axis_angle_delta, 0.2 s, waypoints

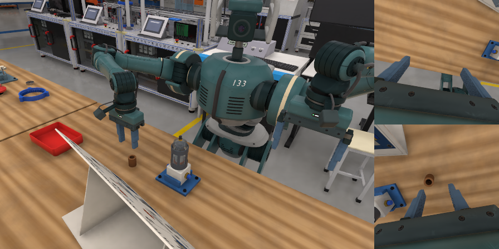R 411 -180 88, 0 0 -100, 1 -100 0, 50. L 347 319 244, 0 0 -100, 0 -100 0, 110. Base. Camera 852 328 560, -72 -46 -52, -56 82 6

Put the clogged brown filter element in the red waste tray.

right position: 0.6 1.8 0.0; rotation: 0.93 -0.28 -0.25 0.1; gripper: 4.7
left position: 0.0 0.0 0.0
base: 0.0 0.0 0.0
